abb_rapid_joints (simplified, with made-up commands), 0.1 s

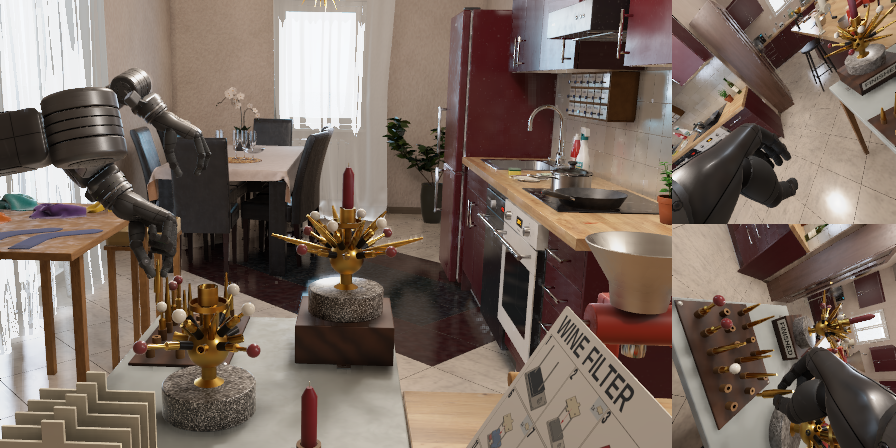R joints 104 18 -104 119 60 -98 83, 411 -65 1062, 6 -43 -90, 99 16 -1, 0, tips 15 37 124, 16 58 126, 6 44 65, -10 41 58, -21 41 52. L joints 76 68 -51 107 74 -79 26, 490 334 1184, 9 -2 -100, -98 18 -9, 26, tips 15 -26 125, 21 -67 125, 4 -67 125, -12 -67 122, -28 -70 109. Torso joints 371. Base. Camera 397 -1275 1391, 26 94 -20, 96 -26 2
T_ROB_R: MoveAbsJ [103.8,17.8,-104.5,118.8,59.7,-98.0,82.9], v10, fine, tool0;
T_ROB_R: g_MoveTo 0.0;
T_ROB_R: Set_thumb [15.0,37.1,124.1];
T_ROB_R: Set_index [15.8,57.7,125.6];
T_ROB_R: Set_middle [6.4,44.4,64.6];
T_ROB_R: Set_ring [-9.5,40.8,57.6];
T_ROB_R: Set_little [-21.1,40.5,52.3];
T_ROB_L: MoveAbsJ [76.4,67.9,-50.7,107.4,74.0,-78.7,25.6], v10, fine, tool0;
T_ROB_L: g_MoveTo 25.8;
T_ROB_L: Set_thumb [15.2,-26.5,124.5];
T_ROB_L: Set_index [20.9,-67.2,125.4];
T_ROB_L: Set_middle [3.9,-67.3,124.9];
T_ROB_L: Set_ring [-12.4,-67.4,121.7];
T_ROB_L: Set_little [-27.6,-69.7,109.2];
Set_torso [371.1];
Set_base [0.0,0.0,0.0];

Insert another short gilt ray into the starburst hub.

T_ROB_R: MoveAbsJ [109.0,17.6,-104.3,118.1,63.1,-99.6,72.5], v300, fine, tool0;
T_ROB_R: g_MoveTo 0.2;
T_ROB_R: Set_thumb [16.0,44.3,122.1];
T_ROB_R: Set_index [17.0,50.1,123.2];
T_ROB_R: Set_middle [6.3,44.3,64.1];
T_ROB_R: Set_ring [-10.6,41.7,57.2];
T_ROB_R: Set_little [-21.1,41.5,51.4];
T_ROB_L: MoveAbsJ [76.3,67.9,-50.8,107.4,74.0,-78.6,25.6], v10, fine, tool0;
T_ROB_L: g_MoveTo 25.5;
T_ROB_L: Set_thumb [15.2,-26.5,124.6];
T_ROB_L: Set_index [20.9,-67.1,124.7];
T_ROB_L: Set_middle [3.2,-67.3,125.4];
T_ROB_L: Set_ring [-12.4,-67.3,121.7];
T_ROB_L: Set_little [-27.5,-69.6,109.2];
Set_base [-0.1,0.1,0.0];
